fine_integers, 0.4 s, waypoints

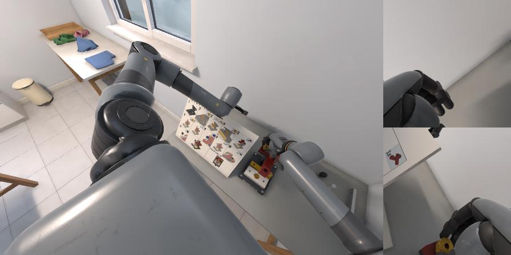R 584 35 934, 5 4 -100, 70 72 6, 18, tips 18 31 122, 25 66 124, 6 65 123, -14 43 56. L 576 321 976, -7 18 -98, -94 -34 1, 35, tips 16 -21 124, 26 -72 125, 6 -73 125, -13 -40 67. Base. Head 50 55. Camera 96 56 1534, 37 44 -82, 77 -64 0
58363,3455,93432,11686,28805,812,1808,1835,3059,12238,2524,6581,12411,560,6453,12314,-1359,4308,5607,57578,32072,97560,-24786,17372,2427,3452,1648,-2147,12365,2585,-7241,12458,560,-7257,12470,-1311,-4030,6687,0,0,0,8773,9593

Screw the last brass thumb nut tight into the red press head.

58432,3492,92957,11683,28799,810,331,2035,5954,11039,2422,4969,11838,560,5184,11744,-1339,4318,5609,57607,32086,97546,-24786,17369,2429,3441,1660,-2157,12367,2621,-7225,12458,560,-7291,12497,-1313,-4030,6698,-2,-1,0,8768,9593
